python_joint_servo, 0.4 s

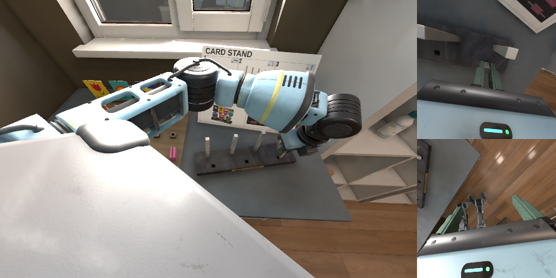R joints 141 62 -78 126 -64 107 -111, 375 -270 287, 1 1 -100, -1 -100 -1, 110. L joints 116 5 -91 79 75 -93 120, 548 -7 71, 14 15 -98, 72 -70 0, 11. Torso joints 350. Base. Head 38 54. Camera 191 45 481, 46 36 -81, 61 -79 0
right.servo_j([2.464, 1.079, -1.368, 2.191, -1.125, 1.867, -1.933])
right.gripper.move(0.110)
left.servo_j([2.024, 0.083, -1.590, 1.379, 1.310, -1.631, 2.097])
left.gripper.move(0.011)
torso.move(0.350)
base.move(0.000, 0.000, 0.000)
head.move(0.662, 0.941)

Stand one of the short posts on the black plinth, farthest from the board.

left.servo_j([2.000, 0.082, -1.601, 1.373, 1.289, -1.611, 2.097])
left.gripper.move(0.000)
